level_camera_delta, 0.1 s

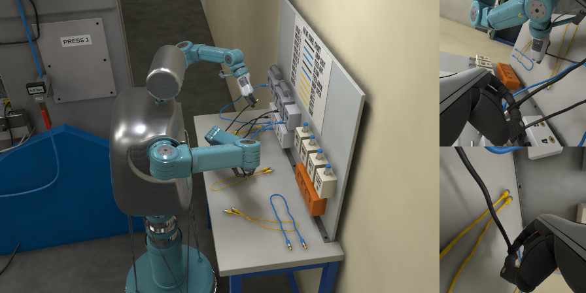R 85 1197 1337, 15 80 -59, 97 0 25, 2, tips 18 35 106, 18 58 108, 7 45 63. L 127 988 1582, 43 90 6, -14 0 99, 2, tips 18 -34 107, 19 -57 108, 7 -45 63. Base. Camera 1245, -1 61 79, 100 2 0

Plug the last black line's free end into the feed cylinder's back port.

R500474500500500500498t501507497i502492496m500500500 L499498485500500499498t501490496i501509495m500500500 B500500500
